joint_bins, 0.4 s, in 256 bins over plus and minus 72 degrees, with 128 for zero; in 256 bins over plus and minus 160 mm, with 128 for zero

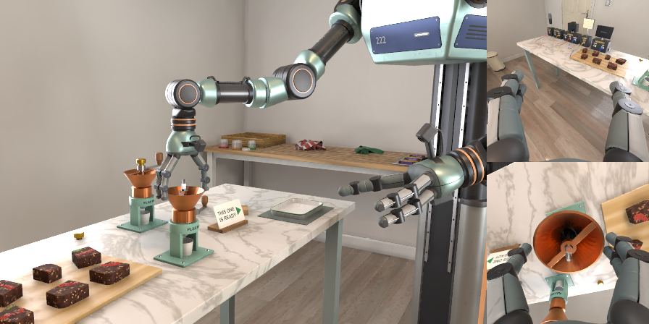R joints 42 -6 48 -4 -90 -16, 620 -182 175, 0 0 -100, 94 34 -1, 113, tips 0 -66 145, 12 65 147, -12 64 147. L joints -29 40 108 94 -4 30, 491 342 260, 92 -26 -29, -28 -96 -2, 126, tips 0 75 145, 12 -74 147, -12 -74 147. Torso joints 932. Base. Camera 920 863 422, -40 -90 -16, -92 40 1

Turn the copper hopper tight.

127 128 129 128 129 45 230 128 128 128 128 128 128 128 128 128 128 128 128 128 128 128 255 128 128 128 128 128 128 128 128 128 128 128 128 128
